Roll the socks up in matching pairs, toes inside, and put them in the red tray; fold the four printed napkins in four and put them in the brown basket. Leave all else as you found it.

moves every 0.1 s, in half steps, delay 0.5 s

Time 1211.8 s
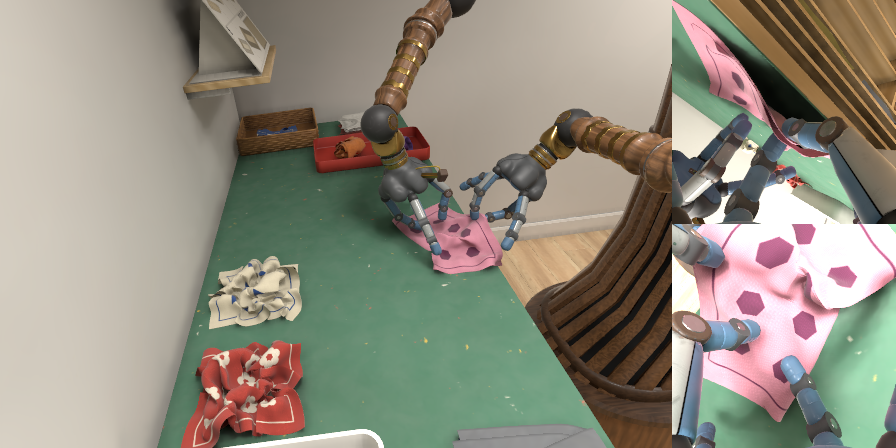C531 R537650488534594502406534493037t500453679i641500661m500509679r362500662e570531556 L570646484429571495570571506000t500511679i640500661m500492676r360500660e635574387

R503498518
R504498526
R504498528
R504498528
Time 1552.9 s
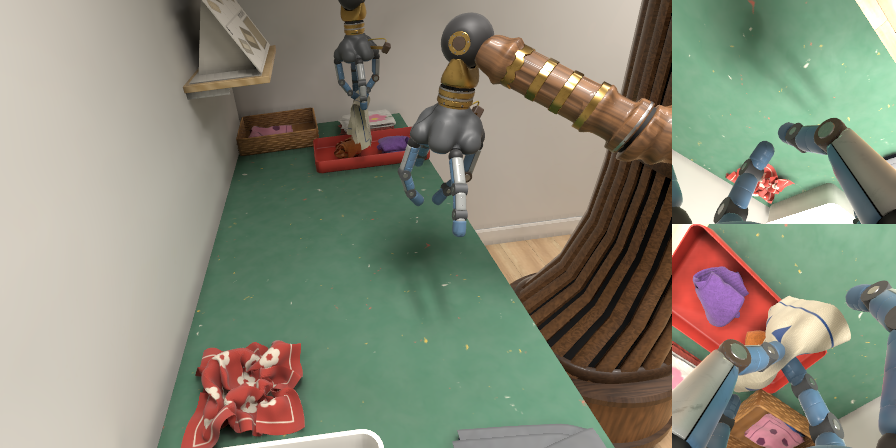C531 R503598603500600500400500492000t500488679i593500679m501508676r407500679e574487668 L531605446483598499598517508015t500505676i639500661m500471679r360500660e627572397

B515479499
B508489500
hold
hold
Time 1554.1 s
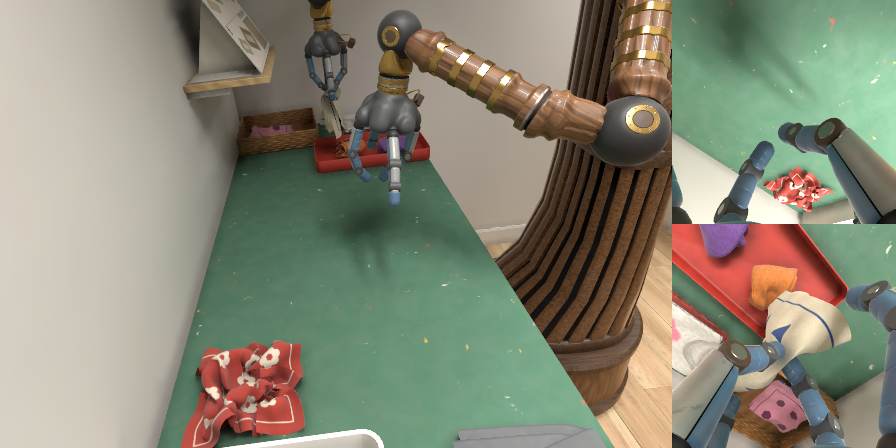C531 R483597627500600500400500492000t500488679i593500679m501508676r407500679e555487693 L511605470483598499598517508015t500505676i639500661m500471679r360500660e608572422

hold
hold
L502498500
Re496508496 Le490504499
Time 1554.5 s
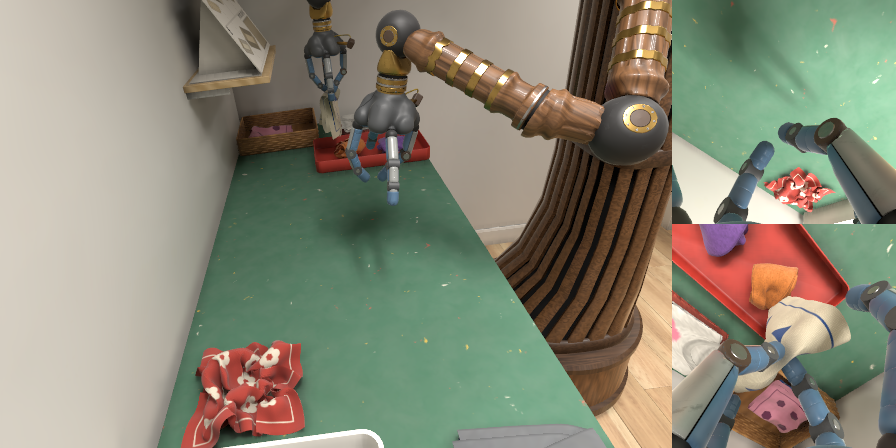C531 R483597627500600500400500492000t500488679i593500679m501508676r407500679e555487693 L511605470483598499598517508015t500505676i639500661m500471679r360500660e608572422

Re498510498 Le488510497
R502496500e498512498 L502498500e486512497
Re498512498 Le484514497
Re500514498 Le482516495
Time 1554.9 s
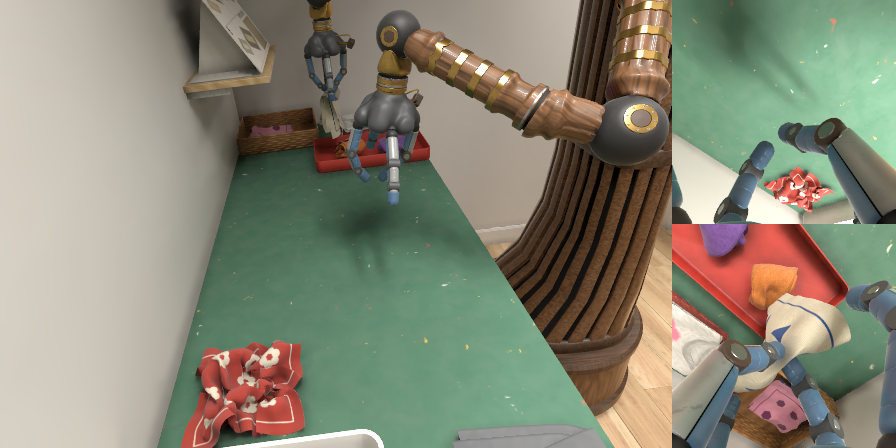C531 R483597627500600500400500492000t500488679i593500679m501508676r407500679e555487693 L511605470483598499598517508015t500505676i639500661m500471679r360500660e608572422

Re500516498 Le480518493
Re500518498 Le478520493
Re500520498 Le478522493
Re500520498 Le476522494
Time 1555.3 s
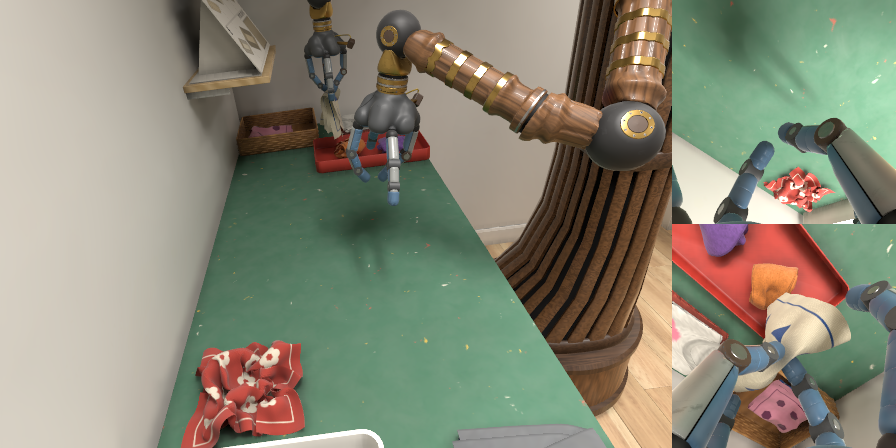C531 R483597627500600500400500492000t500488679i593500679m501508676r407500679e555489693 L511605470483598499598517508015t500505676i639500661m500471679r360500660e606575421

Re500520498 L502496500e476522494
Re500522498 Le476522496
Re500520496 Le476518494
Re500520496 L502500498e477512486
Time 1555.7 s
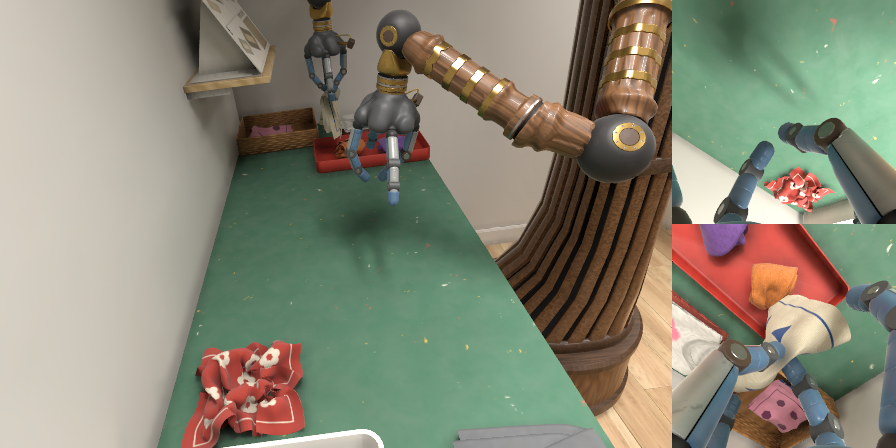C531 R483597627500600500400500492000t500488679i593500679m501508676r407500679e557492694 L511605470483598499598518508015t500505676i639500661m500471679r360500660e602580419

Re500522496 Le476504478
Re500524496 Le476500476
Re500524496 Le477500480
Re500522496 L502500500e479502481
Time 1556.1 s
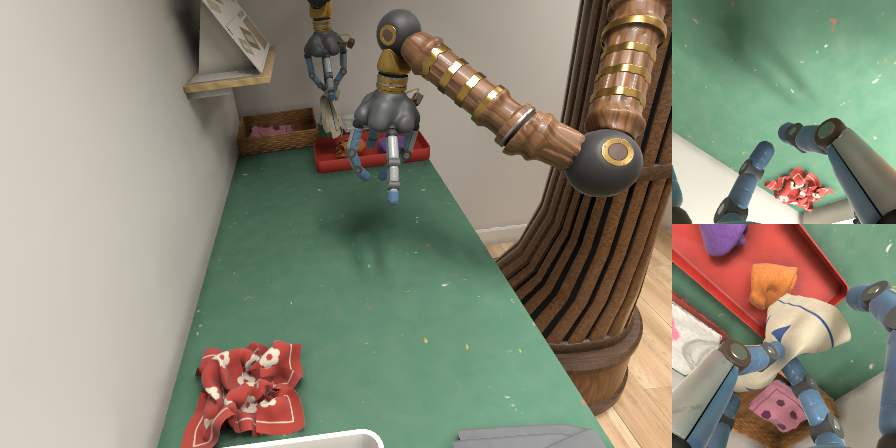C531 R483597627500600500400500492000t500488679i593500679m501508676r407500679e558496694 L511604470482598499598518508015t500505676i639500661m500471679r360500660e598585418

Re500520494 Le479502483
Re498518494 Le481502487
Re498516494 Le485500491
R502500500e496514496 L502500500e489500493
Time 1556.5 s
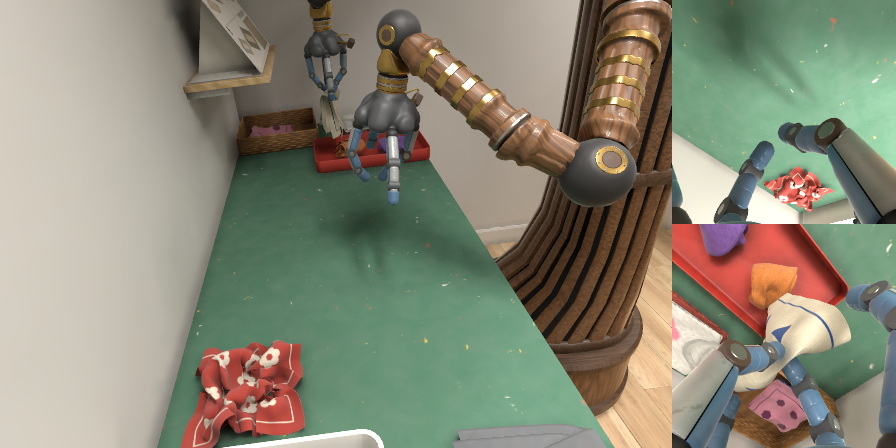C531 R483597627500600500400500492000t500488679i593500679m501508676r407500679e559500694 L511605470482598499598518508015t500505676i639500661m500471679r360500660e594586413

Re496512496 Le492500495
hold
hold
hold
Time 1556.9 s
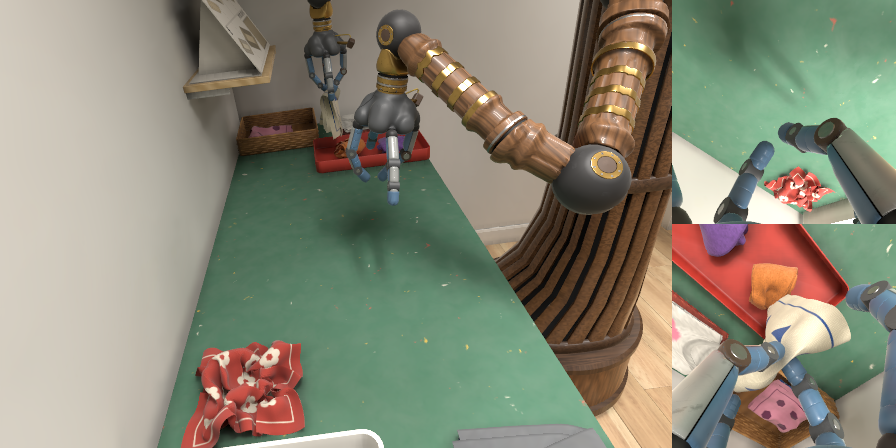C531 R483597627500600500400500492000t500488679i593500679m501508676r407500679e560503694 L511605470482598499598518508015t500505676i639500661m500471679r360500660e590586410

hold
hold
hold
hold
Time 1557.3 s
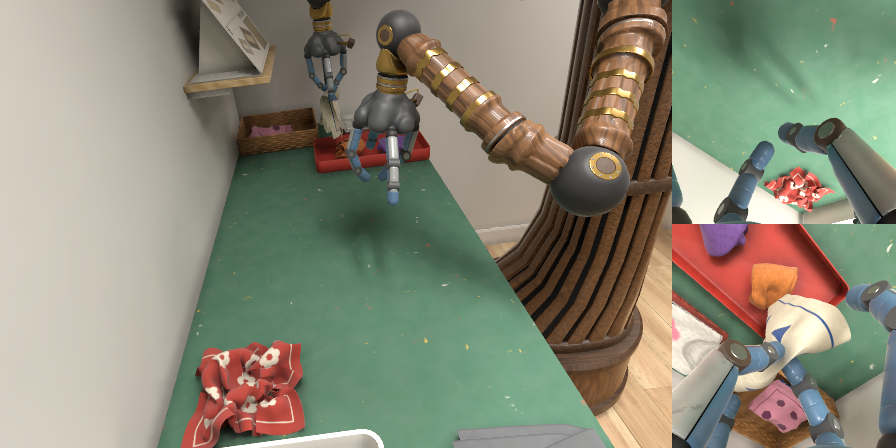C531 R483597627500600500400500492000t500488679i593500679m501508676r407500679e561504694 L511605470483598499598517508015t500505676i639500661m500471679r360500660e590586409

R505498520
R507498540
R507498550
R507498550
R505498548e519502515
R505498548e519498513
R505498548
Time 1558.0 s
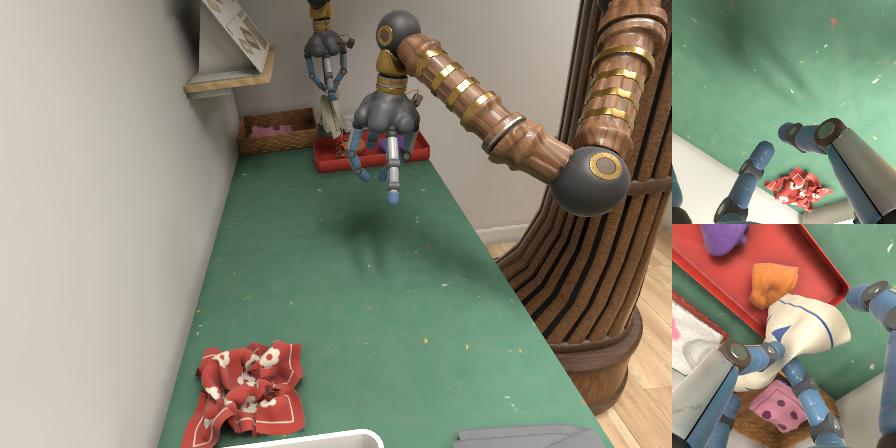C531 R483597630500600500400500492000t500488679i593500679m501508676r407500679e563504696 L511605470483598499598517508015t500505676i639500661m500471679r360500660e590586409

R505498548
R505500548
R503498550e515504511
R501498550e513502509
